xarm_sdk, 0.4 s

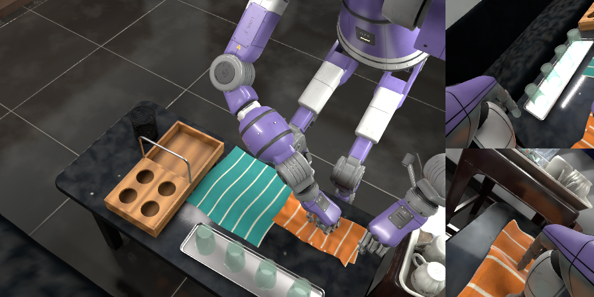R 360 130 452, 0 1 -100, -8 100 1, 25, tips 15 18 124, 14 73 126, 7 43 74, -10 40 66. L 427 266 625, 0 0 -100, -94 33 0, 35, tips 15 -12 124, 15 -81 125, 7 -43 74, -10 -40 66. Base. Camera 958 252 1485, -49 -38 -79, -61 79 0
right.set_servo_cartesian([359.8, 129.9, 452.3, 179.6, 0.2, -175.5])
right.set_gripper_position(220)
right.move_thumb(14.8, 18.3, 124.3)
right.move_index(14.4, 73.2, 125.9)
right.move_middle(6.6, 43.1, 74.3)
right.move_ring(-9.9, 40.4, 65.6)
left.set_servo_cartesian([426.9, 266.4, 624.6, -179.8, 0.1, -109.5])
left.set_gripper_position(309)
left.move_thumb(15.1, -12.2, 124.4)
left.move_index(15.2, -80.9, 125.3)
left.move_middle(6.6, -43.3, 74.3)
left.move_ring(-10.0, -40.0, 66.0)
base.move(0.0, 0.0, 0.0)

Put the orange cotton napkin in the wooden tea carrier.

right.set_servo_cartesian([359.7, 127.1, 447.6, 180.1, 0.1, -175.4])
right.set_gripper_position(124)
right.move_thumb(15.1, 24.8, 124.4)
right.move_index(15.7, 62.7, 125.4)
right.move_middle(6.6, 43.5, 73.8)
right.move_ring(-9.9, 39.9, 65.8)
left.set_servo_cartesian([427.1, 266.6, 624.4, -179.8, 0.1, -109.5])
left.set_gripper_position(311)
left.move_thumb(15.1, -12.6, 124.3)
left.move_index(15.2, -81.0, 125.3)
left.move_middle(6.6, -43.3, 74.4)
left.move_ring(-9.9, -39.7, 65.8)
base.move(0.0, -0.1, 0.0)
